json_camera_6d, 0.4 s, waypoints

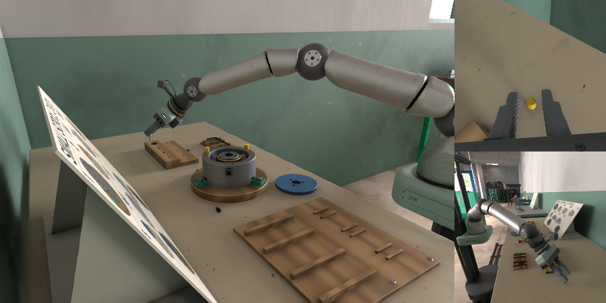R -261 -70 1090, -73 55 40, 24 -34 91, 26. Camera 348, -2 -94 -35
{"arm": {"position": [-0.261, -0.070, 1.090], "rotation": [-0.639, -0.761, -0.113, 0.242, -0.338, 0.909], "gripper": 0.026}}

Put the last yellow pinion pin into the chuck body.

{"arm": {"position": [-0.261, -0.066, 1.091], "rotation": [-0.638, -0.761, -0.114, 0.242, -0.339, 0.909], "gripper": 0.000}}
